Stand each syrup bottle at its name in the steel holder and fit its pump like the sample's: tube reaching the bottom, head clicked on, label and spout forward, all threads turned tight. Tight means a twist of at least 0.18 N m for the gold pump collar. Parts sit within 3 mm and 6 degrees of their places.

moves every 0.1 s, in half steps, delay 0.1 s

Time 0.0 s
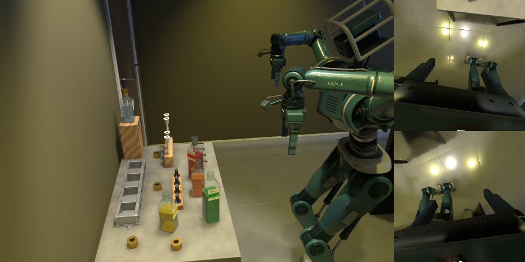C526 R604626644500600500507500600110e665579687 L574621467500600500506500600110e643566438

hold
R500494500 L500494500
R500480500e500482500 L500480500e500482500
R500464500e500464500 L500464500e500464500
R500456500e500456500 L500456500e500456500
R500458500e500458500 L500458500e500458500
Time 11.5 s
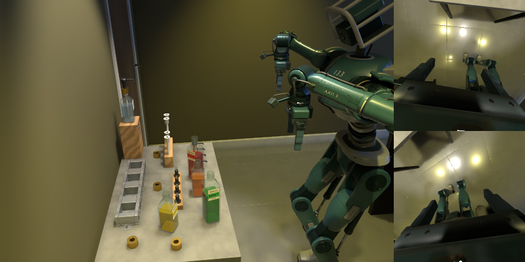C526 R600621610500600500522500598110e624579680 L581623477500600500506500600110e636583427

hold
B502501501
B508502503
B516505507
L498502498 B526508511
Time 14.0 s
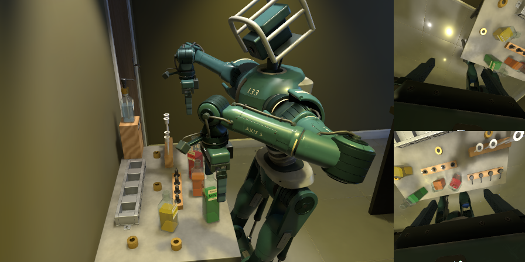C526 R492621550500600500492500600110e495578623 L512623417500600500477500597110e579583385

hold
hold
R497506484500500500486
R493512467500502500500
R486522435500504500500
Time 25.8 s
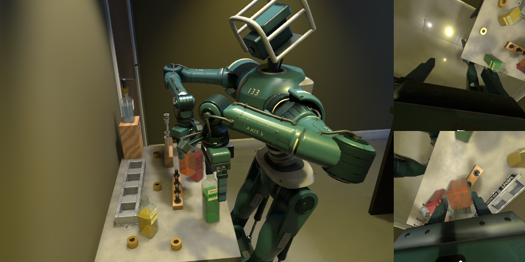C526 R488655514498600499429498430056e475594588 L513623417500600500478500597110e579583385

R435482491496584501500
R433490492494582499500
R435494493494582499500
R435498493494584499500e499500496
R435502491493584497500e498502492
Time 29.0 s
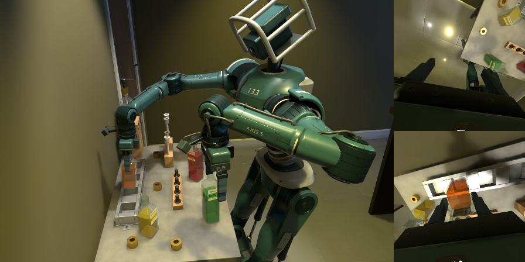C526 R432666509493600493493507600056e474602577 L513623417500600500478500597110e579583385

R500508498
R500508498
R500508500
R500508502
R500508502
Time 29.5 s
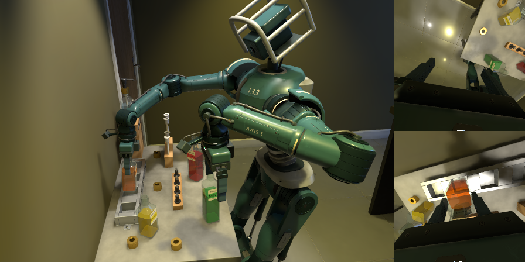C526 R432669509493600493493506600056e474604576 L513623417500600500478500597110e579583385

R500506500
R502506500
R502506500
R503504503
R505500505
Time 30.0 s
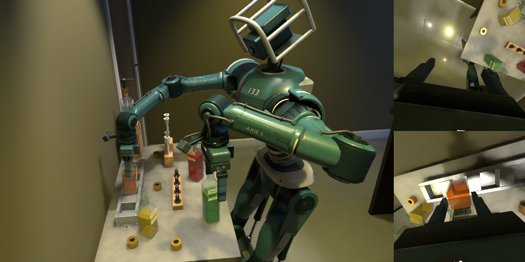C526 R432671509493600493493506600056e474605576 L513623417500600500477500597110e579583385

R506498507
R506498507
hold
R505502505e500494498
R503506503505500495500e500496490
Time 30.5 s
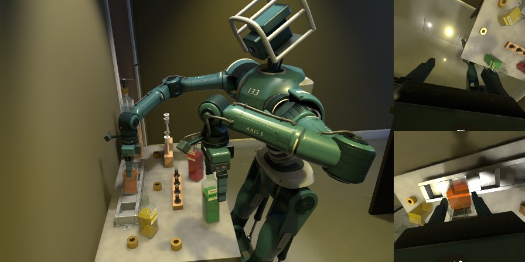C526 R433672510492599492493508599056e474605579 L513623417500600500477500597110e579583385

R500506502507502492500e497500476
R500508500509500492500
R502502500509500494500
R502504500509502494500
R500508498509500494500
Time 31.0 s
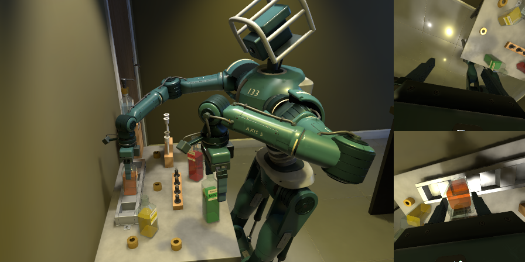C526 R432674509495600495493505600056e474605574 L513623417500600500477500597110e579584385

R500508498507500492500
R500508498505502495500
R500508498505502497500
R500506498
R500506500503500497500
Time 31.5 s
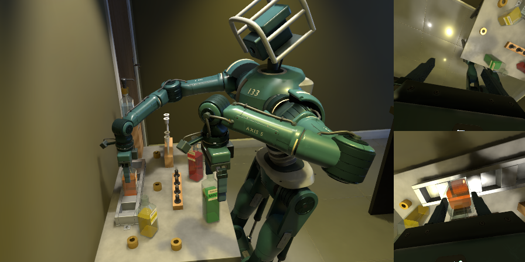C526 R432676508499600500493500600056e474607568 L513623417500600500478500597110e579584385

R500508498
R500508498
R500508498
R500506500
R500506500
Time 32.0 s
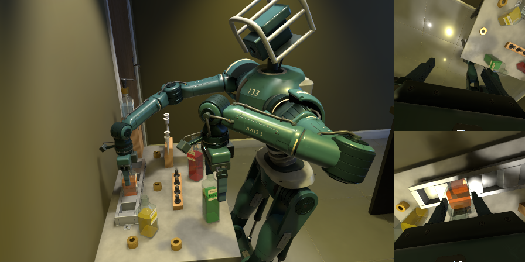C526 R431680508500600502493499600056e475609566 L513623417500600500478500597110e579584385

R500508500
R500508500
R500506500
R500506500500500500500
hold
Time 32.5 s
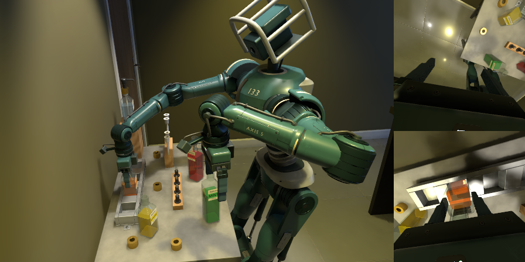C526 R431681508500600502493498600056e475610565 L513623417500600500477500597110e579583385

hold
R500498500500500500500
hold
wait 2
R500496500
hold
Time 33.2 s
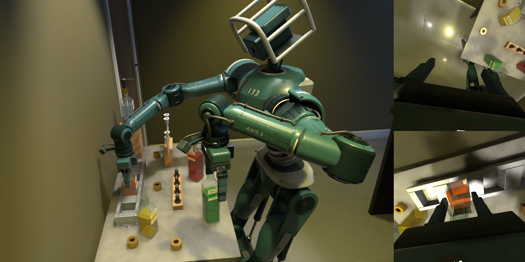C526 R431681508501600502493498600056e475610565 L513623417500600500477500597110e579584385

hold
hold
R500500500500500500512
hold
hold
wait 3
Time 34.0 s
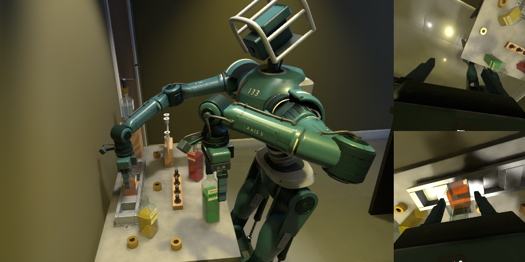C526 R431681508501600502493498600068e475610565 L513623417500600500478500597110e579584385

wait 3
R500502498498500500500
hold
R500500500
hold
L500500500500500500486
R500492500 L498508498
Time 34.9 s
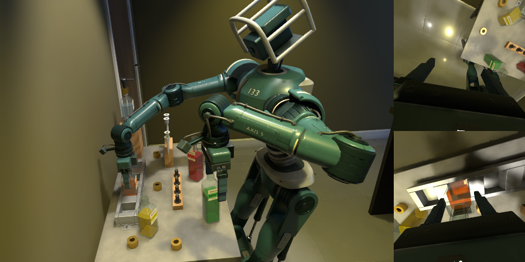C526 R431681507500600501493499600068e475610565 L513623417500600500477500597107e579584385

R500480502 L496520493
R500450502 L491542486500506500500
R500414500 L485566477500512500500
R500392500 L480586472500514500500
R500382502e498436509 L477594468500518500500
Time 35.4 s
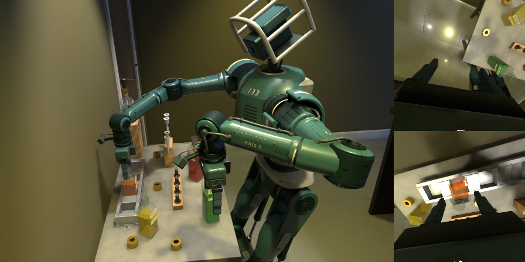C526 R431667508500600501493499600068e474605567 L510634413500600500483500599096e579586385

R501378506500498498500 L477586470500516500500e489524496
R502378510500496498500 L482568475500512500500
R504382518500494500500 L488548482
R504384530502494500500 L492530490498502502500
R506396548502496500500 L497514495
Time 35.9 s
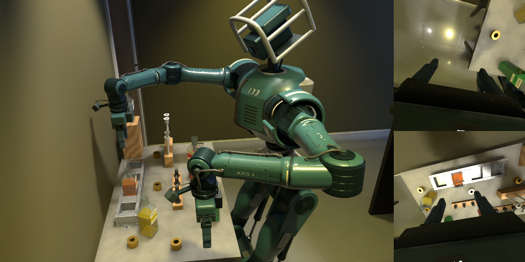C526 R431634511500600501490499600068e474588570 L505653407501600500494500600096e577591384

R506416568500496500500 L500504498
R510450588500494500500e511476581
R516486605e515492601
R530506612500496498500
R544512611500494498500
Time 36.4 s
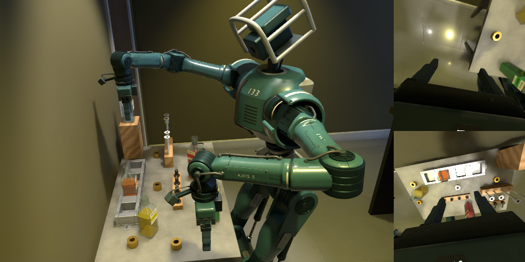C526 R435619533500600501486499599068e477580589 L505655406500600500494500600096e577592384

R556514609502494500500
R563514603502496500500
R570512598500496498500
R576512596500494498500e569514596
R580512596
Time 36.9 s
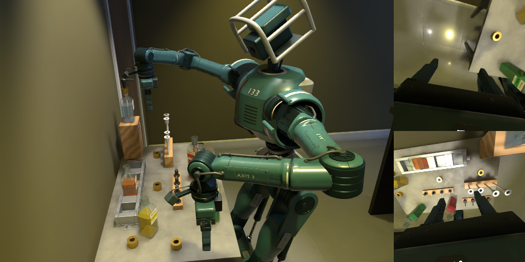C526 R453622562500600501481499598068e490586619 L505655406500600500494500600096e577592384

R581510591502496498500
R574508580
R563508566500498498500
R545500548500498500500
R525492530
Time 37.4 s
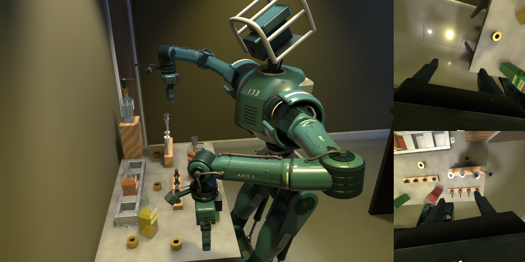C526 R472624583501600501478500598068e512591640 L505654406500600500494500600096e577592384

R509492514502500500500
hold
R500500500
hold
hold
B501499495
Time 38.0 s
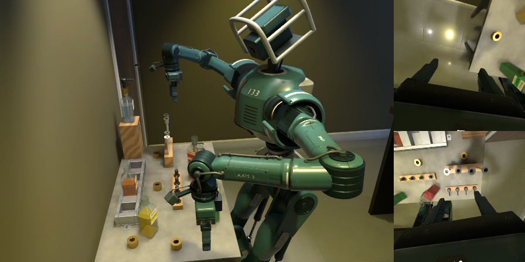C526 R475623586500600501478499598068e516592642 L505655406500600500494500600096e577592384

B502497483
L498500500 B504495467
B505492453
B506490442
B507489435
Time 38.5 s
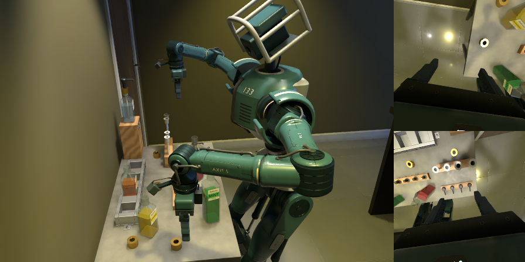C526 R480623599501600502489499599068e526592649 L490655417500600500506500600096e562592387

B508488431
B508488431
B507489435
B506490443
B506492453
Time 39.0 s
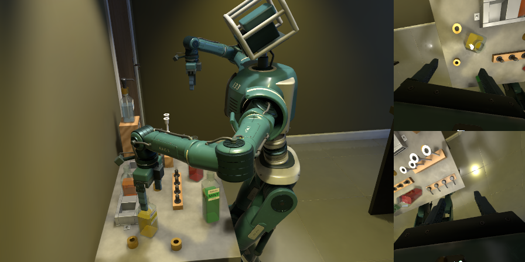C526 R499623627501600501515499599068e555592663 L462655448500600499531500595096e524592400

B504494466
B502497481
hold
hold
hold
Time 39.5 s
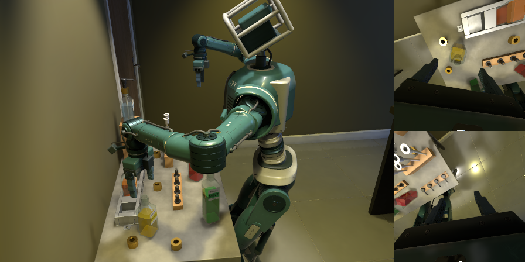C526 R506623635501600501523499597068e569592667 L454655460500600500539500592096e509592409

hold
hold
L503510497
L507520492500498500500
L507522492
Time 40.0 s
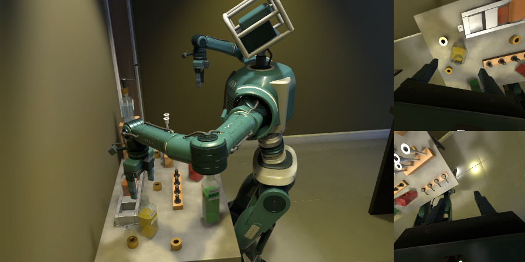C526 R506623635501600501523499597068e569592667 L455656460500600500539500592096e509592409

L505520495
L503512497
hold
hold
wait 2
L498512500
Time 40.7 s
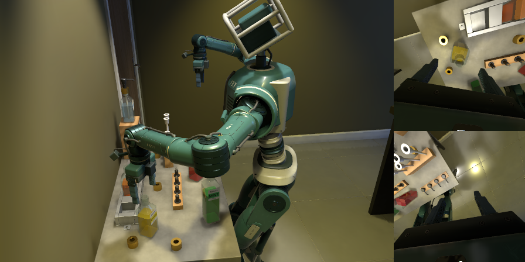C526 R506623635501600501523499597068e569592667 L456659459500600500538500592096e510593408

L497526503
L497540503
L496544501
L498538500
L500526500
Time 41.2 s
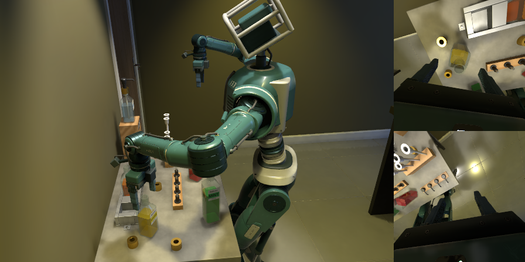C526 R506623635501600501523499597068e569592667 L455668459500600499538501592096e507594409

L500512500
hold
L500500500
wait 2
L500512500500500500478
L500528500
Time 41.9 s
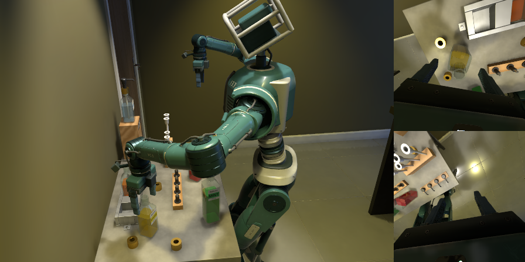C526 R506623635501600501523499597068e569592667 L455671459500600499538500592096e507594409

L500542500
L500548500
L500542500e489514504
L500528500e494516501
L500512500
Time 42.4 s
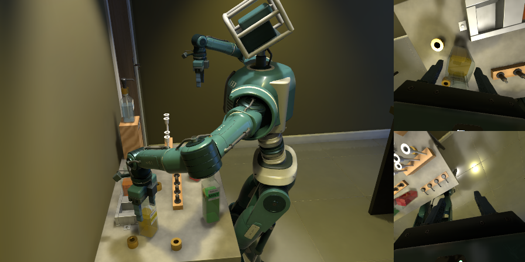C526 R506623635501600501523499597068e569592667 L455681459500600499539501592074e504596411

L500502500500500500500
L500500500
hold
L500500500500500500471
hold
hold
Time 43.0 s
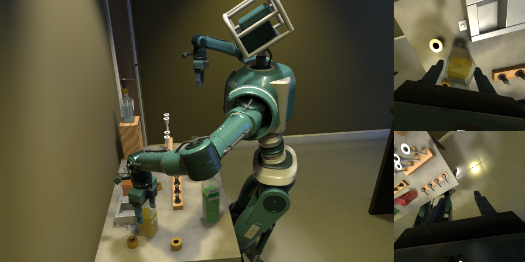C526 R506623635501600501523499597068e569592667 L455683459500600499539500592068e504598411

hold
hold
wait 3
L500486500
L500468500
L499440506
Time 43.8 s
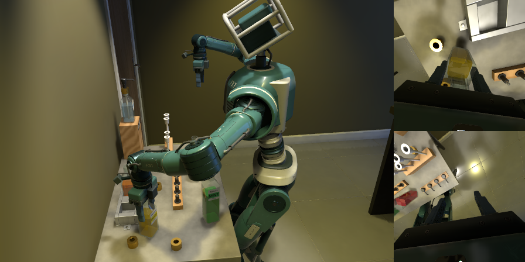C526 R506623635501600501523499597068e569592667 L455682459501600499539500592056e504597411

L506414517500498500500
L519406541500494502500
L531414569502490502500
L542436593502488502500
L547460607502486502500e450470533
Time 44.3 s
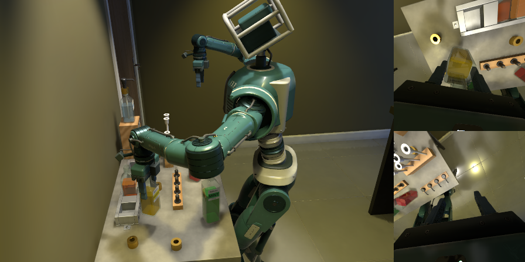C526 R506623635501600501523499597068e569592667 L460660470499600500533500594056e504593411

L547482615502484502500
L539492618503484503500
L522496622505484503500
L500496625504484501500
L473496622504484501500
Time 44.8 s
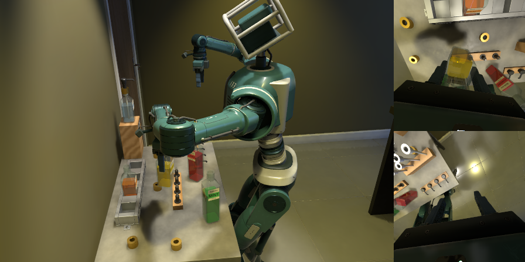C526 R506623635501600501523499597068e568592667 L469656499497600502520499598056e487587426

L449494617505482503500e435486606
L431494607505482503500e449490599
L416494598505484503500e461498594
L407494589505484503500e470506588
L402492586505484503500e476510589
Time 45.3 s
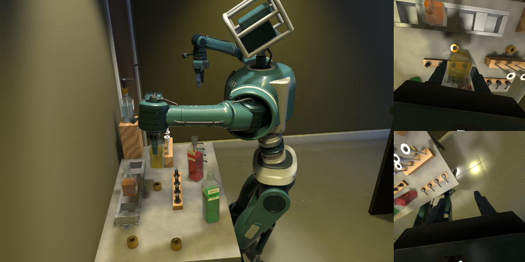C526 R506623635501600501523499597068e569592667 L453656532494600504503496600056e469585459

L401496582505486503500e481516592
L404504580505488503500e486520597
L422522566e493528583
L444538545503496503500e496534566
L468538521e499526535
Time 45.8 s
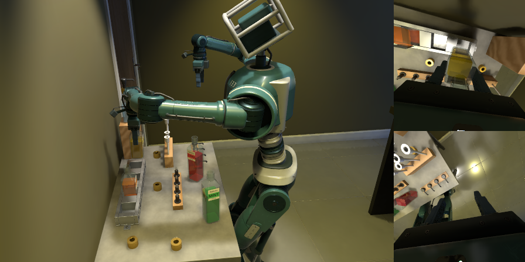C526 R506623635501600501523499597068e569592667 L431658551493600506493493600056e466590480

L487526505e499518513
L496512499e499504504
Le500498500
hold
L500496500
